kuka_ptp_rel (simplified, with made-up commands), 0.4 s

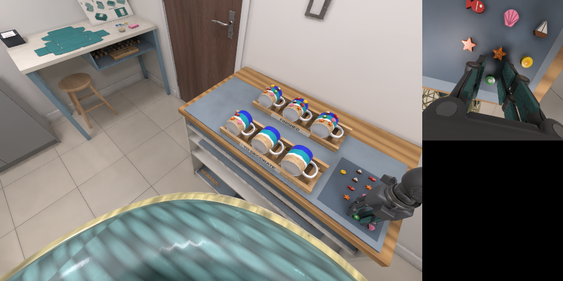R joints 100 73 68 135 82 79 -104, 504 -307 828, 0 0 -100, -23 -97 0, 30. Torso joints 594. Base. Camera 113 38 1434, 52 31 -80, 52 -86 0

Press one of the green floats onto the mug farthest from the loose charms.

PTP_REL {A1 -0.02, A2 0.05, A3 -0.02, A4 0.06, A5 -0.26, A6 -0.17, A7 0.08}
GRIP(0.0)
